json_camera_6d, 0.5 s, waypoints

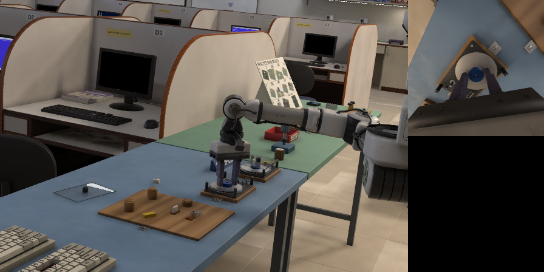R 68 134 1779, -8 97 24, -89 4 -46, 38. Camera 578, 8 -97 -23
{"arm": {"position": [0.068, 0.134, 1.779], "rotation": [0.456, 0.247, -0.855, -0.886, 0.036, -0.462], "gripper": 0.038}}

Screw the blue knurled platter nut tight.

{"arm": {"position": [0.068, 0.134, 1.779], "rotation": [0.455, 0.247, -0.856, -0.887, 0.036, -0.461], "gripper": 0.022}}
